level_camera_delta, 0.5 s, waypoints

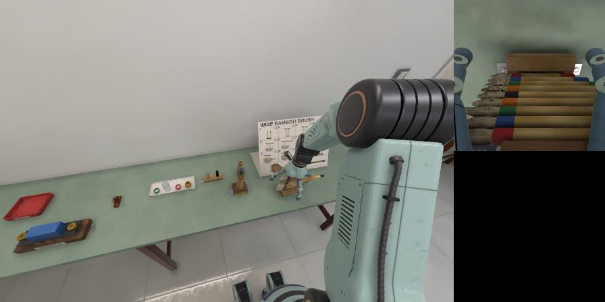R 305 628 423, 0 100 1, 96 0 -29, 142, tips 0 -82 147, 71 41 147, -71 41 147. Base. Camera 697, 0 70 72, 100 0 0

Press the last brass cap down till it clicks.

R517498503500500500500t500501499i500500500m501499500 B500500500
